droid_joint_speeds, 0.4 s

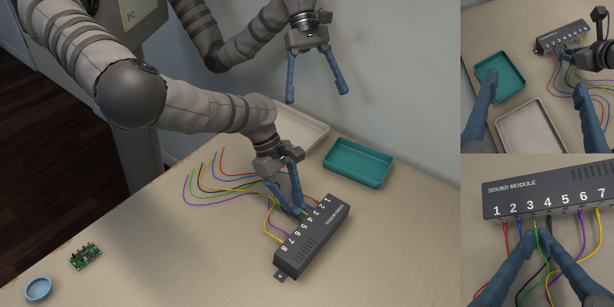R joints 90 37 -124 104 -160 76 91, 599 -247 23, 52 -22 -83, -39 -92 0, 4. L joints 33 -13 -12 106 154 132 -80, 585 -39 210, 38 -56 -73, -85 -52 -5, 124. Camera 625 -815 718, -23 69 -69, 95 32 0

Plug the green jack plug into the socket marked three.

[-0.01, 0.00, 0.00, -0.02, 0.00, -0.01, 0.00, 1.00, 0.00, 0.00, 0.00, 0.00, 0.00, 0.00, 0.00, 0.00]
